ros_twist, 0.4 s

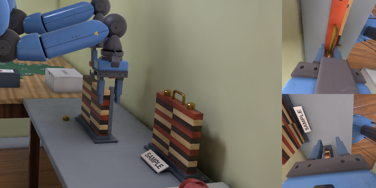R 488 -285 198, 0 0 -100, -100 0 0, 44. L 550 38 241, 4 -3 -100, -100 -2 -4, 30. Base. Camera 85 -1489 520, 38 90 -23, 93 -37 9

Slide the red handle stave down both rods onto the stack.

right_twist: {linear: {x: 0.000, y: 0.000, z: 0.000}, angular: {x: 0.00, y: 0.00, z: 0.00}}
right_gripper: {position: 0.044}
left_twist: {linear: {x: -0.033, y: 0.003, z: -0.002}, angular: {x: -0.03, y: 0.01, z: 0.00}}
left_gripper: {position: 0.001}
cmd_vel: {linear: {x: 0.000, y: 0.000}, angular: {z: 0.000}}
